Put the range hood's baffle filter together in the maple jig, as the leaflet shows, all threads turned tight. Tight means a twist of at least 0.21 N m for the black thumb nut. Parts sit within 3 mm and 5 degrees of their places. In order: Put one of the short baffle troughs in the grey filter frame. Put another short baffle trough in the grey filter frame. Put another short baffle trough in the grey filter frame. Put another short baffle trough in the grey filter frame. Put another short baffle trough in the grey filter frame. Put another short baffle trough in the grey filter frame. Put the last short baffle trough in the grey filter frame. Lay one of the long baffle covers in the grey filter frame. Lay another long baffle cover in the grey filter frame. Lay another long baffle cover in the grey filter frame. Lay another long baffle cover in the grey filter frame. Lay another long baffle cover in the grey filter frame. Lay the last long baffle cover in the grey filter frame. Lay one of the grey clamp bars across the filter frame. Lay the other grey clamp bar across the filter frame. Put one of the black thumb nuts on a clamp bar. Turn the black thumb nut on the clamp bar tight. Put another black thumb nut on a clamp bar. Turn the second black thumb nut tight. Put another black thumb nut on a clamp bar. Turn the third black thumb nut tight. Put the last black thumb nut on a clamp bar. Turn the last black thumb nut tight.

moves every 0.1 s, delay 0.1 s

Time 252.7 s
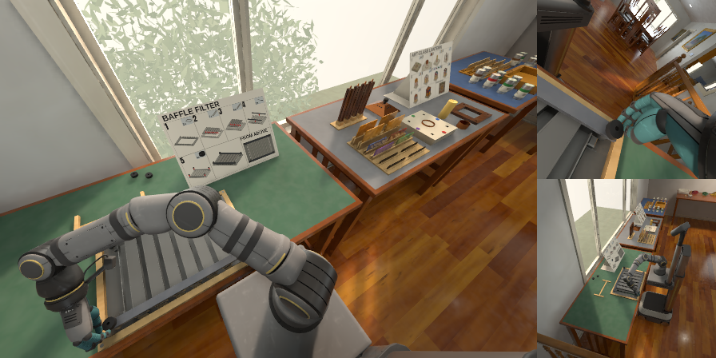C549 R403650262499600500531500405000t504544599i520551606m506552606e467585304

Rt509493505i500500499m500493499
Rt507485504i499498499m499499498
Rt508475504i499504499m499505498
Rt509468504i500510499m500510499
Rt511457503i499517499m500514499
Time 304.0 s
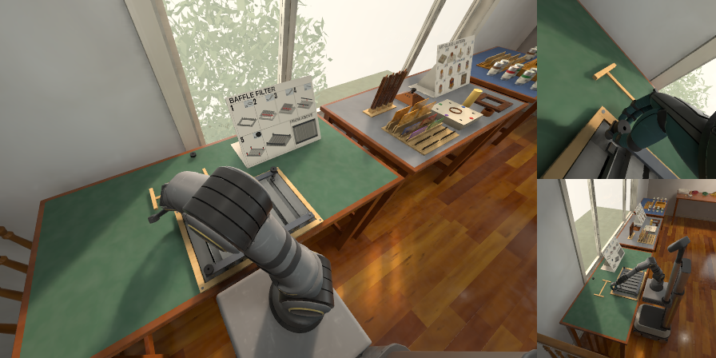C549 R427651347501600500456501590019t511524604i520554604m505557605e488556285

R502499502500530500500t507532485i498486495m499481492
hold
R502499502500510500500
Rt511532484m500481491
hold
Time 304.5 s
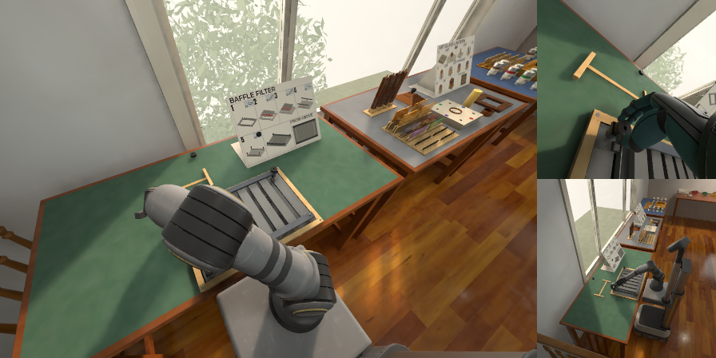C549 R427651347500600499488501599017t507525604i521552604m504558605e483559281

hold
R503499502500512500500t513532484
R503499502500524500500
R503499502500534500500
R503500502500536500500
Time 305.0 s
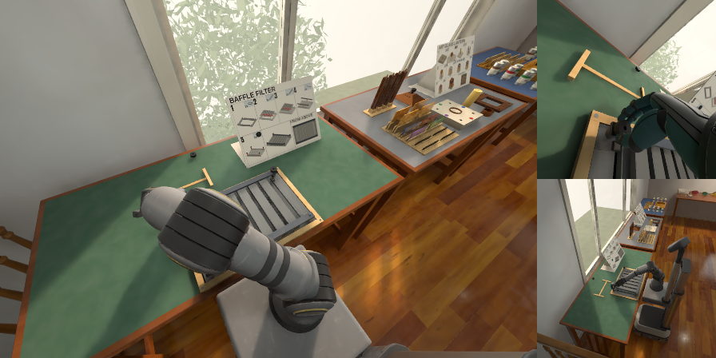C549 R427651347500600499498501600017t508525604i521552604m505558605e481560281

R503500502500527500500
hold
R504499501500508500500t514532484m499480491
hold
Rt516532484i496487495
